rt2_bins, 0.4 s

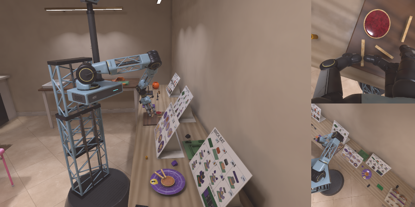R 135 649 47, 17 19 -97, 82 -58 3, 3, tips 0 -16 158, 30 107 170, 0 11 160, -30 109 168. Base. Camera 1153 -839 792, -50 80 -34, 85 53 -2

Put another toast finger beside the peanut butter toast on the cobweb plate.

0 128 128 136 128 128 128 255 128 128 128 128 126 129 128 128 128 128 123 131 128 128 128
